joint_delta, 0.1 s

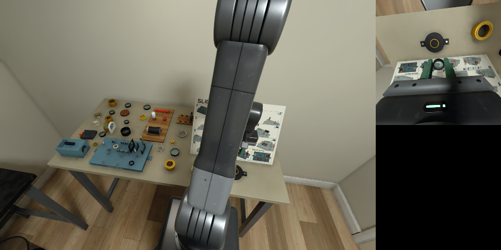R joints 10 30 113 0 37 -10, 394 -124 142, 0 0 -100, 0 100 0, 28. Torso joints 526. Base. Camera -89 13 751, 70 12 -70, 17 -99 0

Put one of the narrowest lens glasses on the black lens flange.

R525553537496410479472 B500500500
